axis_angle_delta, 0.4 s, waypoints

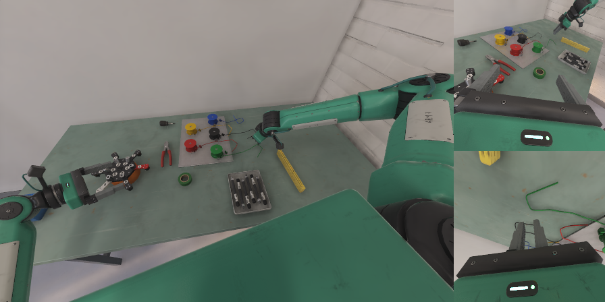R 585 -373 82, 43 -14 -89, -31 90 -29, 17. L 510 248 190, 39 -87 -30, -91 -41 1, 110. Base. Head -20 50. Camera 126 -26 642, 60 -22 -77, -34 -94 0

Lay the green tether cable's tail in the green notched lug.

right position: 0.5 4.9 3.2; rotation: 0.34 -0.13 -0.93 49.9; gripper: 2.0
left position: 0.0 0.0 -0.1; rotation: 0.49 -0.27 0.83 0.6
base: 0.0 0.0 0.0
head: 0.1 0.0
